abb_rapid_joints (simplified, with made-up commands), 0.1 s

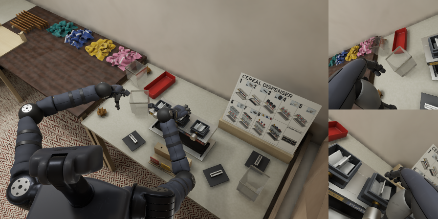R joints 34 14 -21 97 -7 -94 45, 631 -239 213, 11 -6 -99, 86 -50 12, 96, tips 14 -22 118, 21 112 122, 4 114 122, -12 113 119, -28 103 103. L joints 94 25 -95 86 61 -69 66, 651 69 308, 0 1 -100, -100 3 0, 77, tips 15 -1 124, 24 -92 126, 6 -93 126, -10 -40 66, -22 -39 59. Torso joints 734. Base. Camera -195 -320 1337, 61 11 -78, 12 -99 -5
T_ROB_R: MoveAbsJ [34.3,14.4,-21.0,96.7,-7.4,-93.7,44.6], v10, fine, tool0;
T_ROB_R: g_MoveTo 96.0;
T_ROB_R: Set_thumb [13.9,-21.9,117.9];
T_ROB_R: Set_index [21.2,112.2,121.5];
T_ROB_R: Set_middle [4.2,114.0,121.5];
T_ROB_R: Set_ring [-12.1,112.8,118.6];
T_ROB_R: Set_little [-27.5,103.2,102.9];
T_ROB_L: MoveAbsJ [94.5,25.1,-95.1,85.9,60.7,-69.5,65.6], v10, fine, tool0;
T_ROB_L: g_MoveTo 76.6;
T_ROB_L: Set_thumb [14.9,-1.0,124.5];
T_ROB_L: Set_index [23.7,-92.2,125.6];
T_ROB_L: Set_middle [6.4,-92.9,125.5];
T_ROB_L: Set_ring [-9.7,-40.1,65.7];
T_ROB_L: Set_little [-21.5,-39.3,59.4];
Set_torso [734.2];
Set_base [0.0,0.0,0.0];

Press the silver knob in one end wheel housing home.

T_ROB_R: Set_thumb [15.4,-19.9,118.4];
T_ROB_R: Set_index [21.1,115.5,118.6];
T_ROB_R: Set_middle [4.2,114.9,120.7];
T_ROB_R: Set_ring [-12.1,115.1,116.7];
T_ROB_R: Set_little [-27.7,110.1,98.2];
T_ROB_L: Set_thumb [14.9,-1.1,124.5];
T_ROB_L: Set_index [23.8,-92.0,125.6];
T_ROB_L: Set_middle [6.4,-92.7,125.5];
T_ROB_L: Set_ring [-9.8,-40.7,64.9];
T_ROB_L: Set_little [-21.3,-39.2,58.8];
